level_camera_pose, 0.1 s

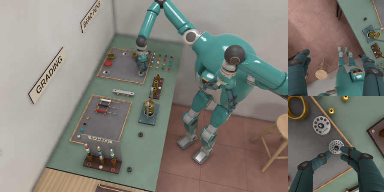R -6 1169 1289, -1 100 0, 64 1 -77, 22, tips 0 -20 145, 12 19 146, -12 19 147. L 335 777 679, 0 100 0, -65 0 76, 126, tips 0 75 145, 12 -74 147, -12 -74 147. Base. Camera 1222, 1 75 66, 100 -2 0
R499792572499600500564501423022t500500500i500500500m500500500 L584694420500600500435500576126t500500500i500500500m500500500 B500500500

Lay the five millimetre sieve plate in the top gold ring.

R499795572499600500564501423022
